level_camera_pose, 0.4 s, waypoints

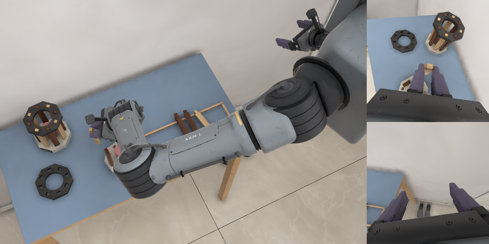R 395 1206 950, -44 62 65, 75 -15 65, 94. L -263 1277 599, -61 78 10, 2 -12 99, 20. Base. Camera 1493, 2 90 45, 100 -2 0
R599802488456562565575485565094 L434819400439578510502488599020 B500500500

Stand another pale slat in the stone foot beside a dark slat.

L442830398438578507511500599000
